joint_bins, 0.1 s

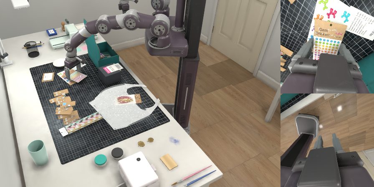R joints 29 12 23 119 0 26 -48, 324 -335 216, -1 0 -100, 33 -94 -1, 34. L joints -3 80 10 40 4 45 -29, 628 150 28, 9 -5 -99, -49 -87 0, 89. Torso joints 736. Base. Camera 80 1509 1011, 5 -77 -64, -100 -7 0

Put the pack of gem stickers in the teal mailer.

128 128 128 128 128 128 128 92 129 105 139 149 129 119 126 232 128 128 128 128
